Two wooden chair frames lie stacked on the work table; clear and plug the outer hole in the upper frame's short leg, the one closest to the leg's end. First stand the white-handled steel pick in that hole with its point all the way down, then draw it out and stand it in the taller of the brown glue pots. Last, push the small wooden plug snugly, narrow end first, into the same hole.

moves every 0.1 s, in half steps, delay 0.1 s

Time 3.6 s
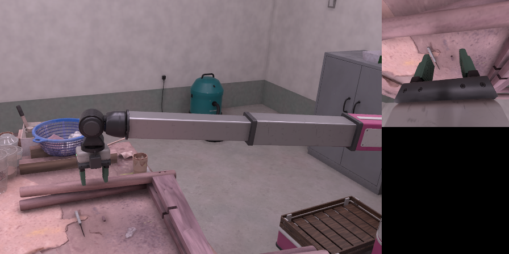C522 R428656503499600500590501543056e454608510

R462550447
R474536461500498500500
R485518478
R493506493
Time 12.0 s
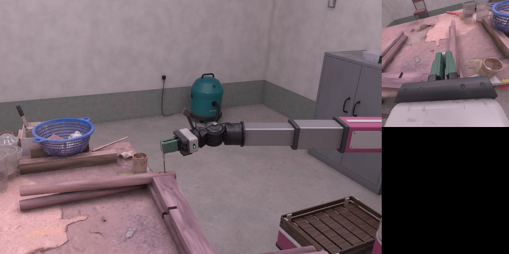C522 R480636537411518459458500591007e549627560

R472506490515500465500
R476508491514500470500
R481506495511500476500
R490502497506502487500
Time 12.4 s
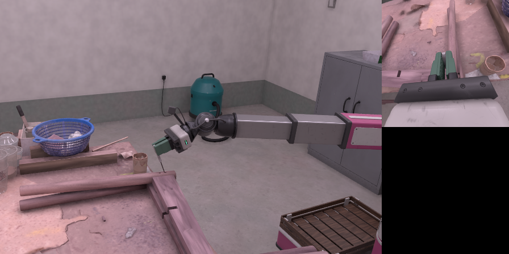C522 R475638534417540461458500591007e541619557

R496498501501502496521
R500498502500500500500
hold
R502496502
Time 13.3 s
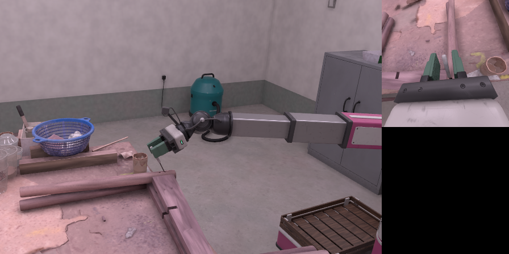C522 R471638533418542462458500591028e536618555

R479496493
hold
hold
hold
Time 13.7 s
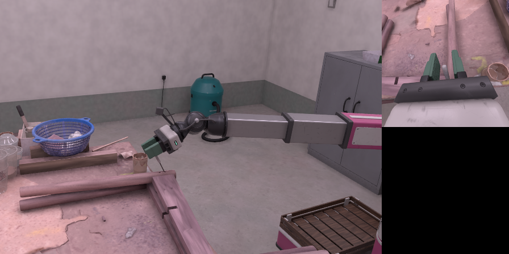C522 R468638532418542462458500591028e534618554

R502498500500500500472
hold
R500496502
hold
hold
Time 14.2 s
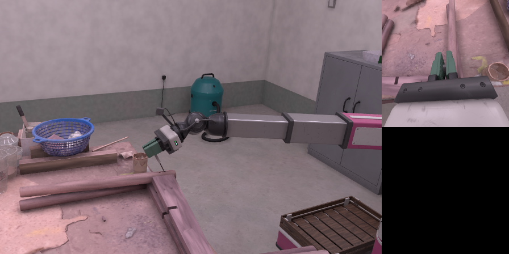C522 R468638532418543462458500591007e534618554

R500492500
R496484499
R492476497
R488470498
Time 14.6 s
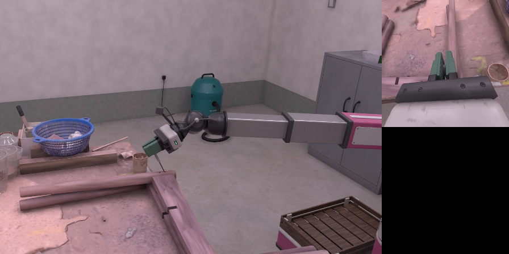C522 R467637531418543462458500591008e533616553

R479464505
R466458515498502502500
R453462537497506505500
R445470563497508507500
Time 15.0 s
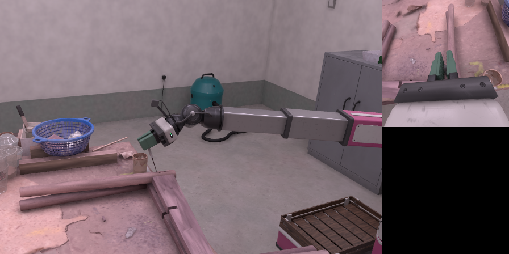C522 R462630533417542463459500591009e526610555

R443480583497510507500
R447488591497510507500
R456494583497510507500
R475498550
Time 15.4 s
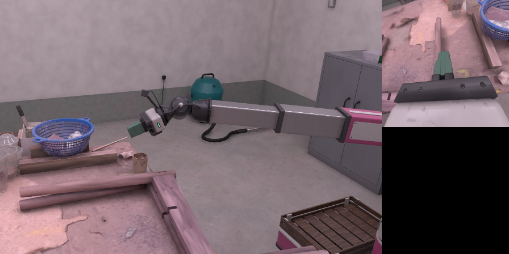C522 R450627549413537467465500594000e517610568

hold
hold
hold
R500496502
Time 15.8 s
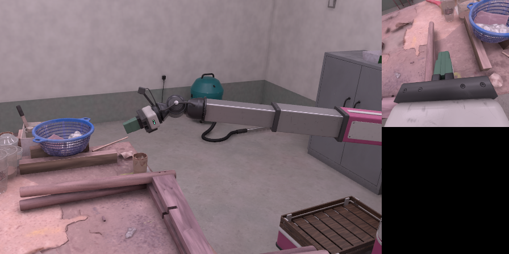C522 R448627553412536469467500594000e516611570

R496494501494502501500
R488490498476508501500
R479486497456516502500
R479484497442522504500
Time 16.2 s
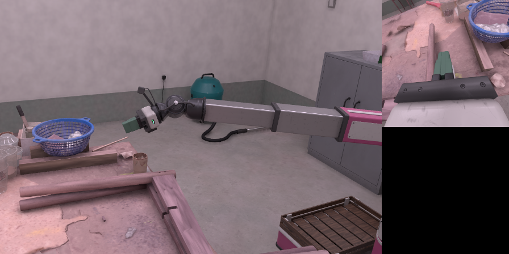C522 R446626553411532468470511595000e515612570

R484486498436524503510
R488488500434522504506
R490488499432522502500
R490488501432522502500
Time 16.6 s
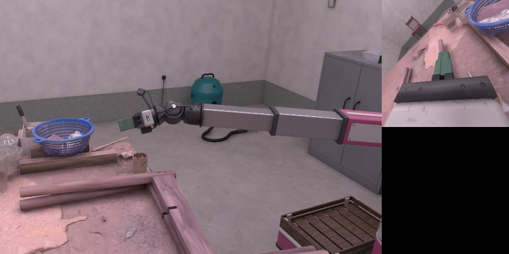C522 R442624552405517472485552584002e514617567

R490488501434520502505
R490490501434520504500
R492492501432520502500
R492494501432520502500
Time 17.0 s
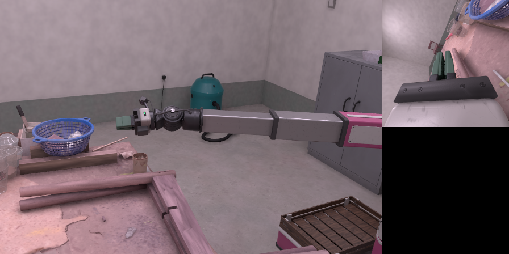C522 R440622552402505482494586551004e514621563

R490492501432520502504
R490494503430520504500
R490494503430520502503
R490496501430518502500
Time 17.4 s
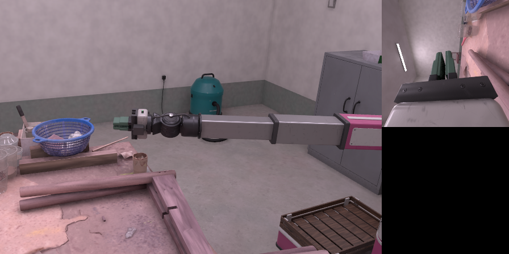C522 R438622552400497495497600504008e512623557

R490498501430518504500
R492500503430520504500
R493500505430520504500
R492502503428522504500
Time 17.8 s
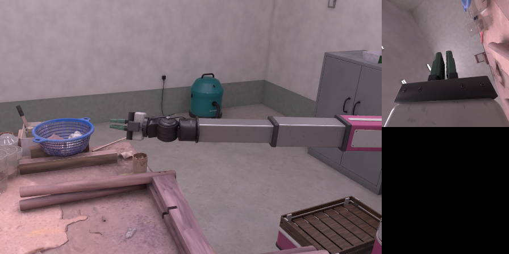C522 R436622552401497511493589456008e509623550

R492504503428522506503
R494504503430522506500
R495506505432522506500
R496508503432524506500
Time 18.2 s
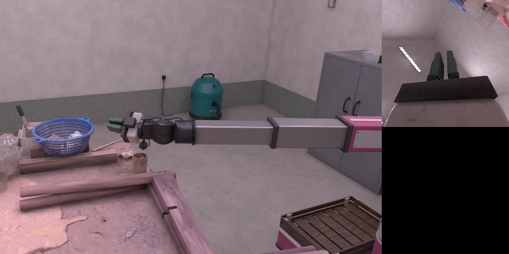C522 R434624553403503526480556420011e506622544

R496510503430526506503
R498510502430528506500
R499510504432528506500
R499512504434530506500
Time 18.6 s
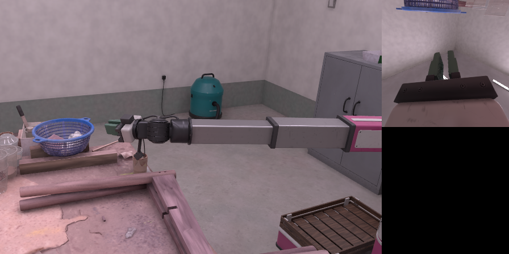C522 R433627553409516539462511408014e502618538

R499512504434530506500
R500512502434532506500
R503512504436534505503
R502512502436538503500
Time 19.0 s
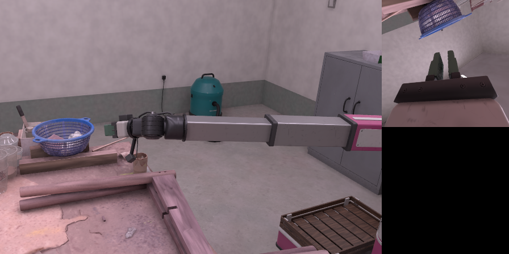C522 R433630553418534547443469424014e497613536

R502514502436538503505
R504514499437540501500
R506516501439542501500
R504514501441544499500
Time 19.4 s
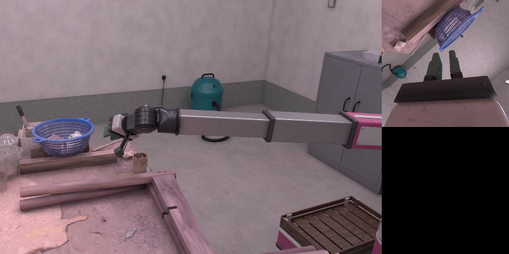C522 R433634553431555548428442463019e491607535

R504514501443546498500
R504512499445548496500
R506514499445548494504
R506514499446550490500
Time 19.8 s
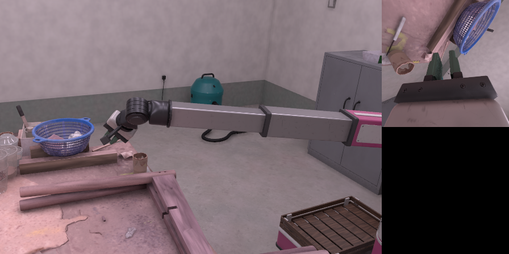C522 R434637553448575542422438514019e484602538

R508514497448552487504
R507514495451552485500
R507514495453552483500
R506512497456554478500
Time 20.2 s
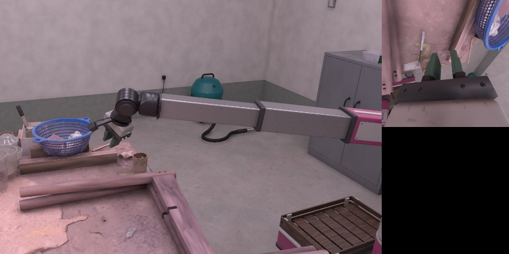C522 R435641552469591526432459561024e475598544

R506516497458556476505
R507524495459554472500
R505536495465548471509
R502558498481528481500
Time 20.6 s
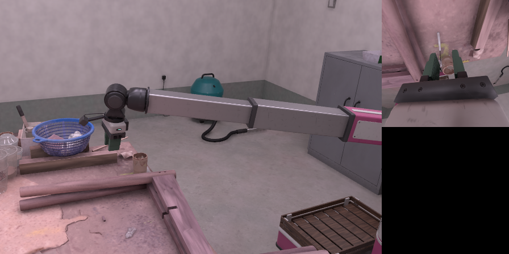C522 R437646551494600505457493590039e464600553

R500574498
R500568498
R498544500
R500520502
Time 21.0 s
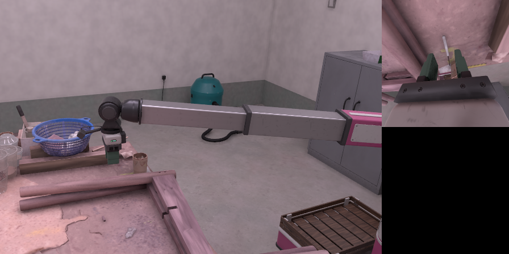C522 R436660550500600500465500594038e462612553

hold
hold
hold
R502514500
